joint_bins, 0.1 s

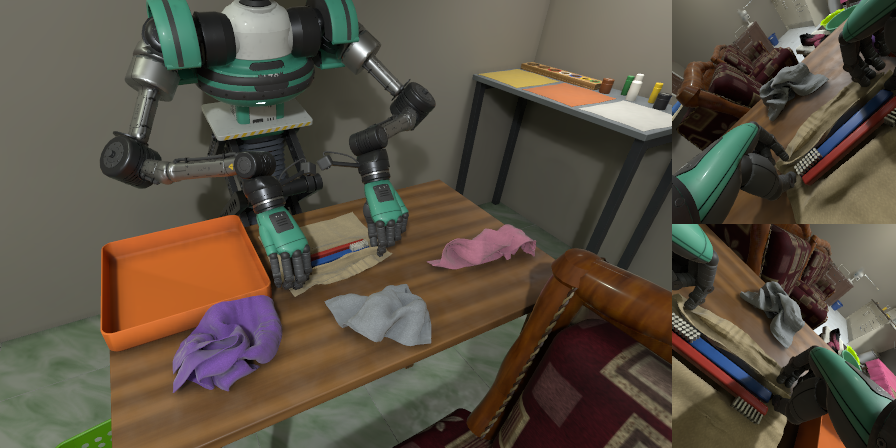R joints 43 32 -42 102 23 -74 37, 576 -130 15, 2 -1 -100, 99 11 2, 18, tips 15 33 124, 21 64 126, 4 66 125, -13 63 122, -28 65 109. L joints 58 31 -62 99 26 -72 52, 571 60 15, 2 0 -100, -99 14 -3, 8, tips 15 -31 125, 16 -64 125, 7 -44 74, -10 -41 66, -21 -39 59. Torso joints 199. Base. Camera 1140 -333 541, -73 38 -56, 46 89 1

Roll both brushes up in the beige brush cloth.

128 128 128 128 128 128 128 12 128 129 128 128 127 128 128 128 128 128 128 128 128 128 128 128 128 128 128 128 128 128 0 128 124 127 128 132 127 128 128 127 128 128 127 128 128 126 128 128 128 128
